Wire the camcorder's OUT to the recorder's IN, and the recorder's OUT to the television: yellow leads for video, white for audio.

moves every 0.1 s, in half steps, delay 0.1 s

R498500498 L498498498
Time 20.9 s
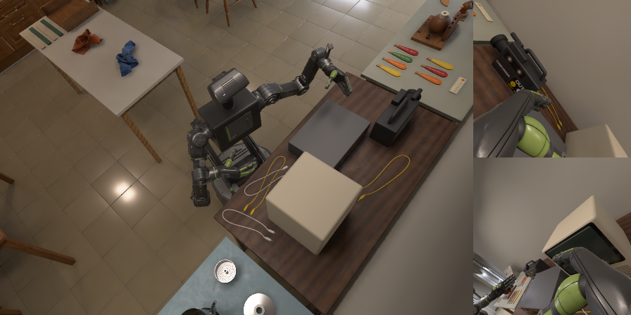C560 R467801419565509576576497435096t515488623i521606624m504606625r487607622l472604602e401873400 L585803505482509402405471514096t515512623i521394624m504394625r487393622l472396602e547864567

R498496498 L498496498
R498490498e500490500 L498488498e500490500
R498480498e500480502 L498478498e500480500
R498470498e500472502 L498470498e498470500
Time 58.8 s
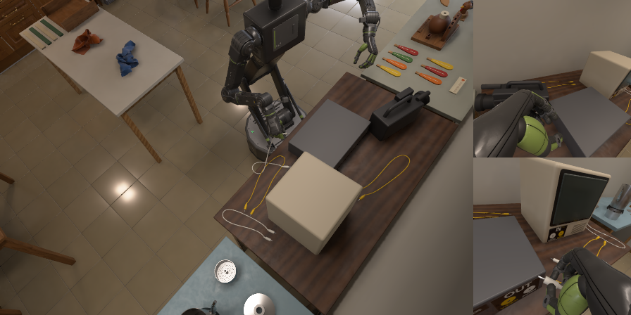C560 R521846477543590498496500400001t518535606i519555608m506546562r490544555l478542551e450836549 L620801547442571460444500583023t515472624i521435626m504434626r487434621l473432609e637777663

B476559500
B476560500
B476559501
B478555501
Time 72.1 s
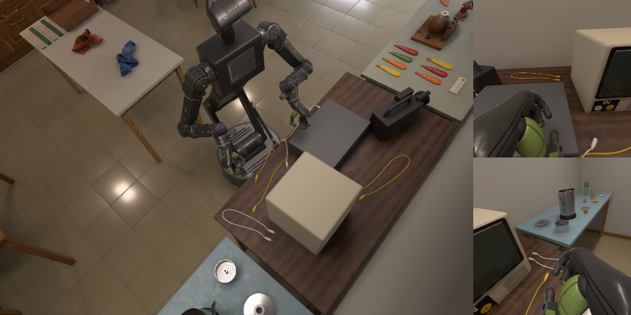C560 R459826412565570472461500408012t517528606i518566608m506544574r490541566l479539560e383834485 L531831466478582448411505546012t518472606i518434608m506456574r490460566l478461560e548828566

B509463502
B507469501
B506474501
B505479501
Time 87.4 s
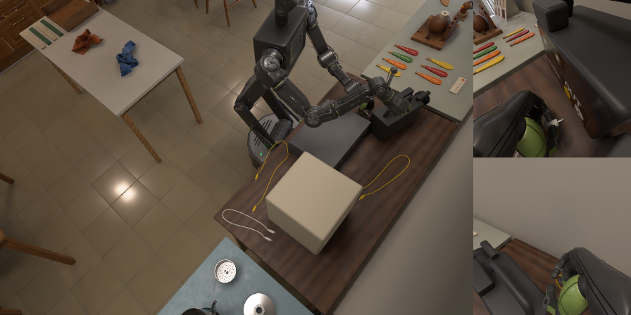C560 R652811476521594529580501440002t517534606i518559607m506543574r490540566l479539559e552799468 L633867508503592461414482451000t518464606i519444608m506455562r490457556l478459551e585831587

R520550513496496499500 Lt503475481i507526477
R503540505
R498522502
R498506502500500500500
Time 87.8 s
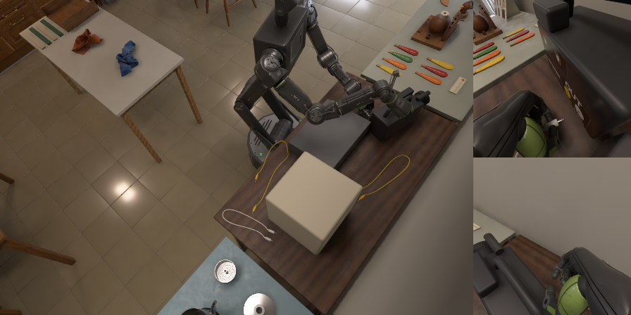C560 R655820477520594528581500442002t517534606i518559607m506543574r490540566l479539559e553802470 L632867508503592461414483451000t518464606i519444608m506455562r490457556l478459551e585831587

hold
hold
hold
L503498496
L505498493e515490492
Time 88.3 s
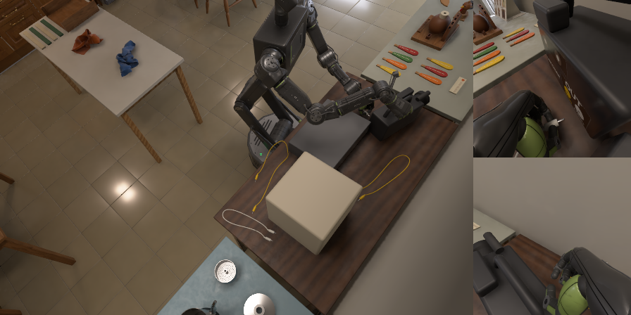C560 R655820477520594528581500442002t517534606i518559607m506543574r490540566l479539559e553802470 L633867508503592461414483451000t518464606i519444608m506455562r490457556l478459551e585831586

L505498491502500500500e521486493
L505498493e520486491
L505498493
L505498495
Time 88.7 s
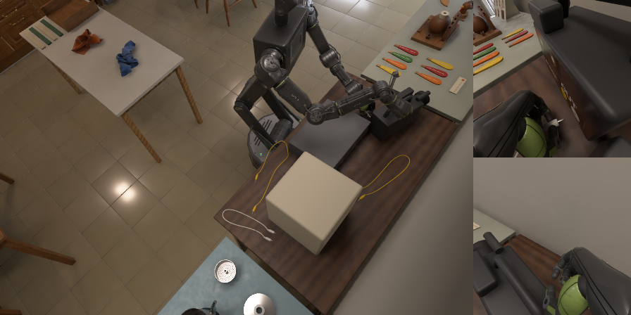C560 R655820477520594528581500442002t517534606i518559607m506543574r490540566l479539559e553802470 L634867505503593462414483451000t518464606i519444608m506455562r490457556l478459551e589828585

L503500492500502502500
L505498491e514486488
L505498493502500500500e520484491
L505498495e518486490
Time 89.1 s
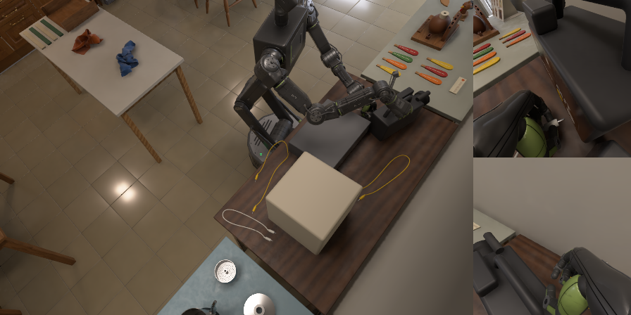C560 R655820477520594528581500442002t517534606i518559607m506543574r490540566l479539559e553802470 L635867503502593462414482452000t518464606i519444608m506455562r490457556l478459551e591826583

L505498495e513486492
R498496502 L503496494e513486492
L503498494e513488492
L503498494e511490494
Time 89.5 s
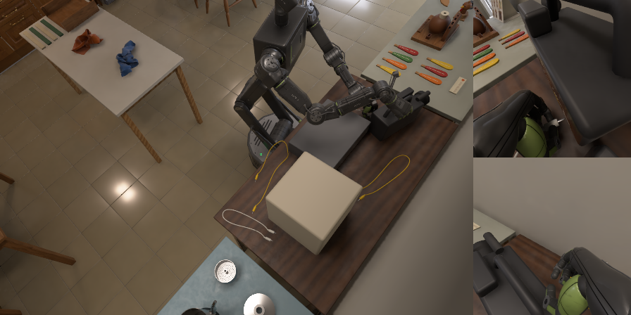C560 R655820477520594528581500442002t517534606i518559607m506543574r490540566l479539559e553802470 L636867502502593463414483451000t518464606i519444608m506455562r490457556l478459551e594823581

L503498494e507490493
L503498496
hold
hold
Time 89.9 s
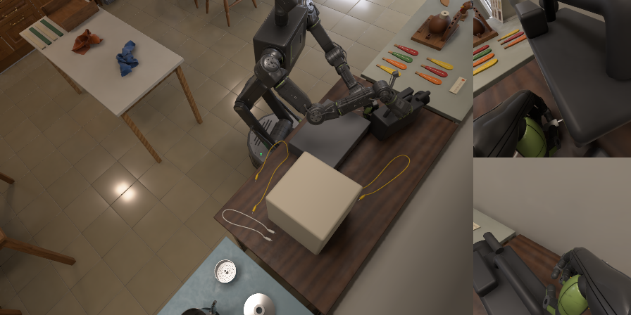C560 R655820477520594528581500442002t517534606i518559607m506543574r490540566l479539559e553802470 L637867501502593463414483451000t518464606i519444608m506455562r490457556l478459551e595822581

Rt503501501i500503502
Rt522511502i498518509m499500511r500500502l500500501
Rt540527496i499549509m497526544r498507531l500498511
Rt542543483i506571493m496578546r494546554l493518538
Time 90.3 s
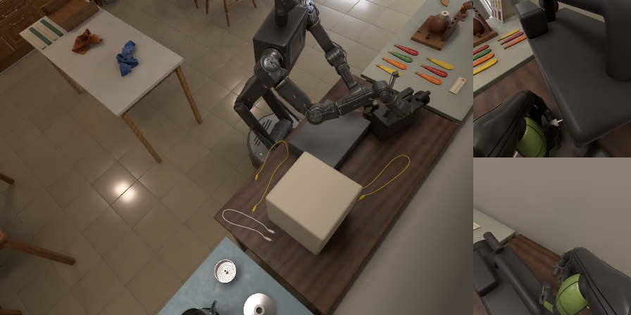C560 R655820477520594528581500442004t540544609i516581618m505545593r491539575l479538563e553802470 L637867501502593463414483451000t518464606i519444608m506455562r490457556l478459551e595822581

Rt524551471i507561481m499606512r490590536l482560539
Rt500545470i509533481m501582482r493592501l480581512
Rt491527481i505511490r499559478l486563488
Rt495511489i502498501m501504496r502513491l496524487
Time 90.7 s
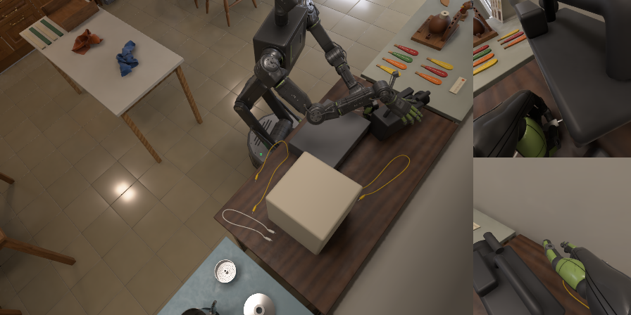C560 R655820477520594528581500442031t562600576i526642599m504650605r481637605l459615593e553802470 L637867501502593463414483451000t518464606i519444608m506455562r490457556l478459551e595822581

Rt497496503i495479518m499483512r502495504
Rt494480512i491448529m499430519r503460518l502482511
Rt483465514i492422522m501402486r505418500l511443510
Rt471456504i496433508m503420457r507415464l518425481
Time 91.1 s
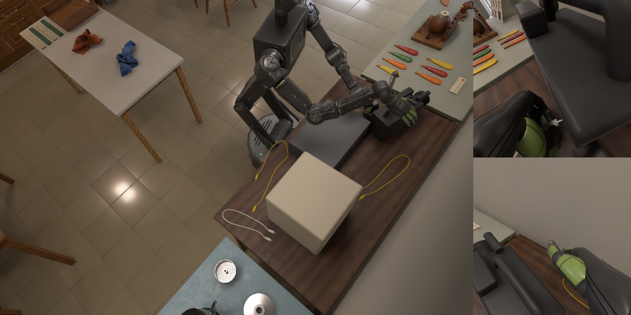C560 R655820477520594528581500442000t552583587i517591628m503579621r484593620l463594603e553802470 L637867501502593463414483451000t518464606i519444608m506455562r490457556l478459551e595822581

Rt470461495r506446449l515444462
Rt480477494l510480462
Rt489489496i500497499m500498493r500498488l503498482
Rt495498497m500500495r500500495l501500493
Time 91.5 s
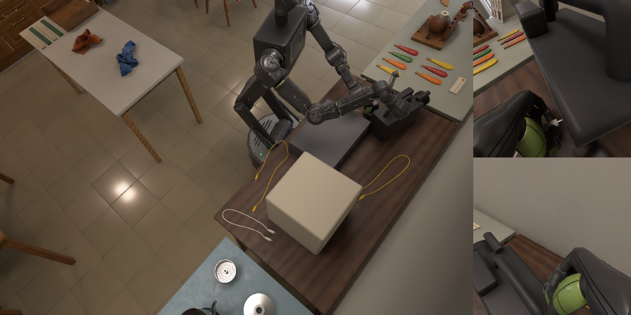C560 R655820477520594528581500442000t523545583i517550625m506544578r490539570l478539562e553802470 L637867501502593463414483451000t518464606i519444608m506455562r490457556l478459551e595822581

R500500500t498499498i500499500r500501496 Lt502475482i507527476
R500504498t499500498
R500514498i500499500
R498530500i500499500
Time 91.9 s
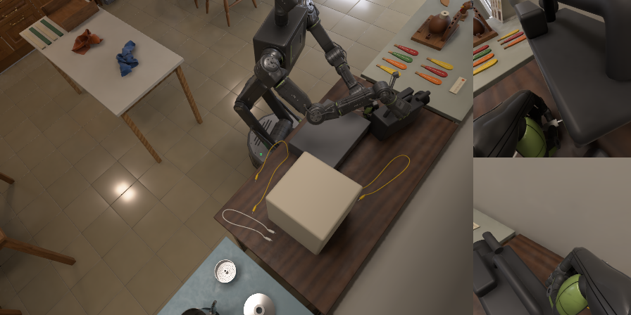C560 R655822477520594528581500442000t521544581i517549625m506544574r490540566l478539560e553802470 L637867501502593463414483451000t517464606i519444608m506455562r490457556l478459551e595822581

R498538502
R498540502
R498538502
R498530502
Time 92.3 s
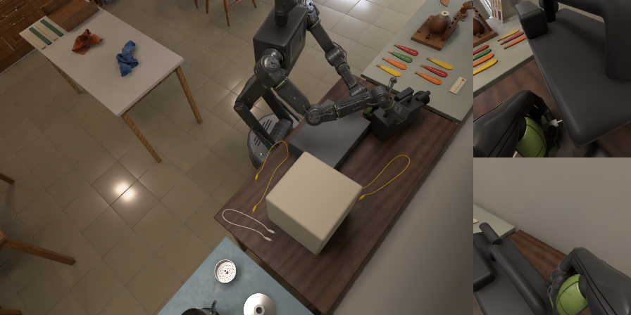C560 R655831477520594528581500442000t521544581i517548624m506544574r490540566l478539560e551806472 L637867501502593463414483451000t517464606i519444608m506455562r490457556l478459551e595822581

R498522502
R498518502
R495522503
R495526505
